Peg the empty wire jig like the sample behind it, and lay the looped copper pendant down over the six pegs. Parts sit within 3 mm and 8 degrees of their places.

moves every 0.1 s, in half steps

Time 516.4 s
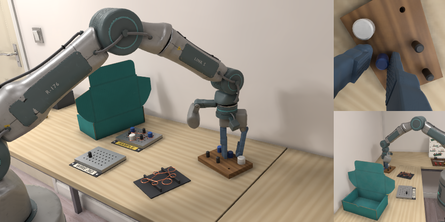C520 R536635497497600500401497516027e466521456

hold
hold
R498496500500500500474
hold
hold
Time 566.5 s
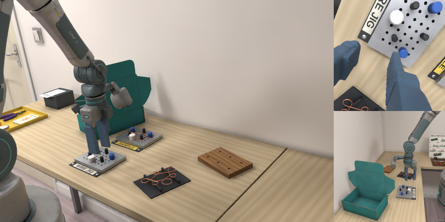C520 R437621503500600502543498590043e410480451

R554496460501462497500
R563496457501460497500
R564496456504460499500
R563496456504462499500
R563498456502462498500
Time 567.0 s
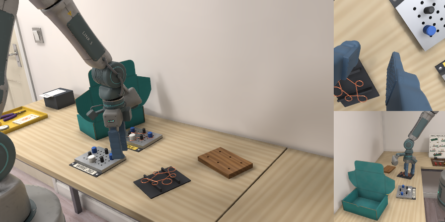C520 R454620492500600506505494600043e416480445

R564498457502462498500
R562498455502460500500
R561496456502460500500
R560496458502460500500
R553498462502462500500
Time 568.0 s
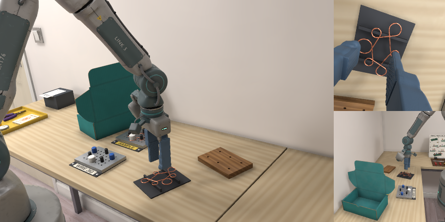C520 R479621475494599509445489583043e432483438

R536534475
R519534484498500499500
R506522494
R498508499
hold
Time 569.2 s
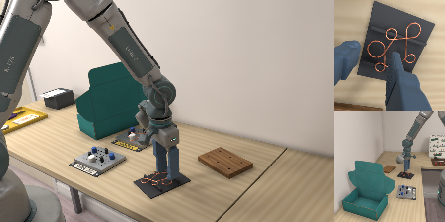C520 R485629472494599508444490582043e439487439

hold
R496506500500502500500
R493514500500504500500
R493520500
R494520499500502500500
R497518498
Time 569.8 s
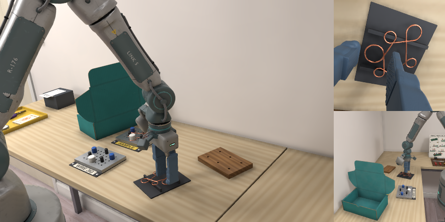C520 R484632472494599508446490583043e441489441

R497516498
R498514499
R498510499
hold
hold
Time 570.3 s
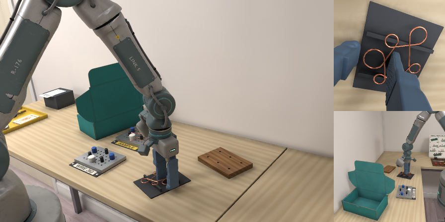C520 R484636472494599508446490584043e443491442

hold
R498498499500500500487
hold
hold
hold
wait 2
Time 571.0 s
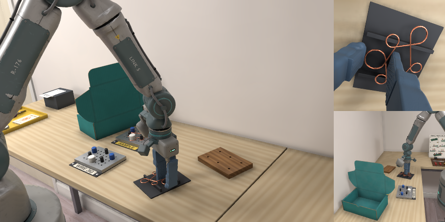C520 R484636472494599508446490584036e443491442

R497494501500500500493
R497486501
R498472499501500498504
R498460499
R487450506
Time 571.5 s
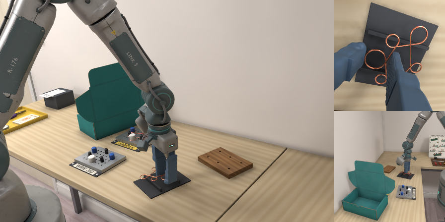C520 R484633472495599509446490584035e440488440

R470444520
R461452528499506502500
R462470526499518502500
R464488523501528503500
R465494525502534501500
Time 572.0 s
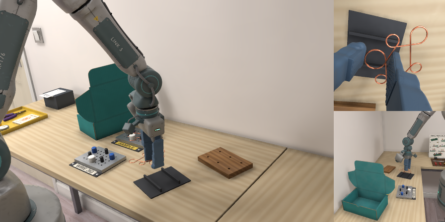C520 R475622478495599509456490589035e430483439

R459494528500538500500
R449496535500540500500
R441498541502540501500
R436498544502538500500
R436496544502538500500
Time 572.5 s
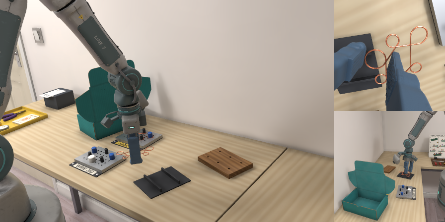C520 R462622487499599510490490599035e422481442

R435498544502540500500
R435498545502540502500
R436498544500540502500
R436498543500540502500
R437498544502540501500
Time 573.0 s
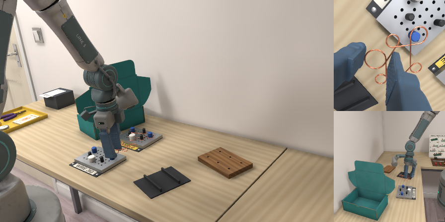C520 R447622498502599510523490597035e413480447

R441498540503540501500
R451498533501540502500
R462500527501540502500
R470502520500538500500
R468510520500530500500
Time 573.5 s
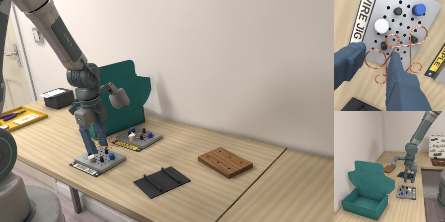C520 R433622508505599509558490581035e407480452

R457520526
R460526527
R475528517
R490522507
hold
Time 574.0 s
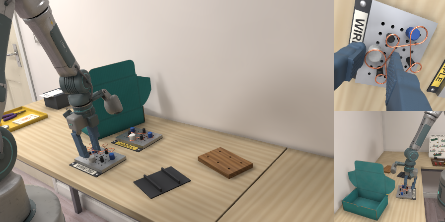C520 R426629513506599508563490577035e406484460

hold
hold
hold
R500498497
R502498496
hold
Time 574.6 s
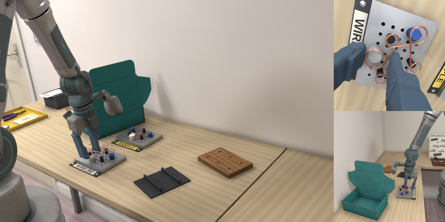C520 R426629513506599509563490577035e406484460

hold
hold
R502502496500504500500
R502506496500506500500
R502510496
R500510497
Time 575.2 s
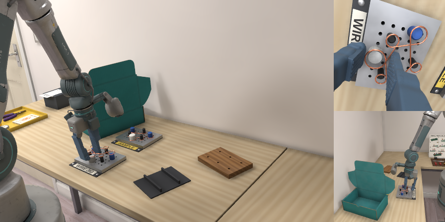C520 R426631513506599508565490575035e407485461

R500512497
R499512499
R500512497
R500510497
R500506497
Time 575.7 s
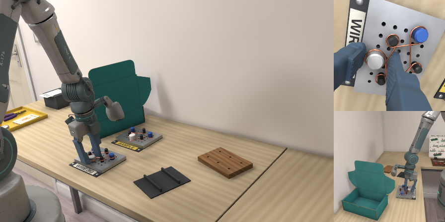C520 R426635513506599508565490575035e408487464

hold
hold
hold
R500498497500500500510
R500498497500500500506
hold
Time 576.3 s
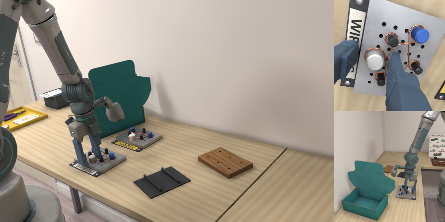C520 R426635513506599508565490575046e408487465

hold
R500492500
R500486500
R500474500
R499462501
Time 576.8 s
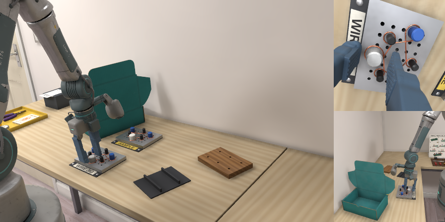C520 R426632513506599508565490575042e407486463

R491452505
R480444514
R473438520
R467434526
R471442525
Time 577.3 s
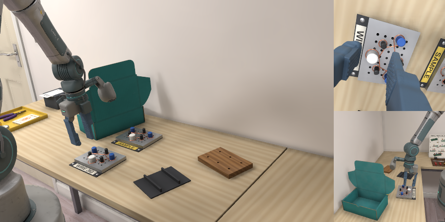C520 R421618518506599508565490575042e401480454

R478458518
R488476508
hold
hold
R500498497
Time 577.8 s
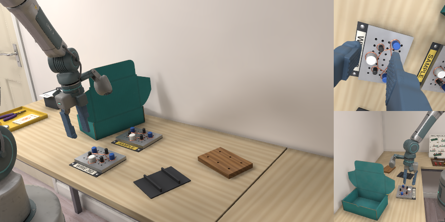C520 R418613520506599508565490575042e399479452

hold
hold
hold
hold
hold
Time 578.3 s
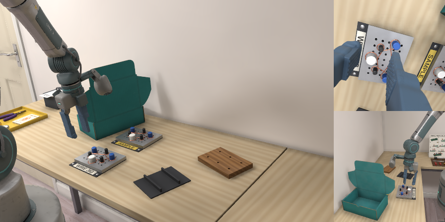C520 R418613520506599508565490575042e399479452

done
